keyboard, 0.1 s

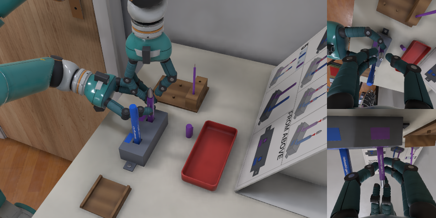R -52 557 543, 93 25 -27, 28 0 96, 8, tips 0 -13 145, 12 12 146, -12 11 146. L -44 504 543, -3 100 -2, 100 3 -9, 18, tips 0 18 145, 12 -17 147, -12 -17 147. Camera 638, -2 72 69, 100 3 0

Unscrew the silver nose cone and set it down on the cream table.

R> x8 L> s1 e12 x1
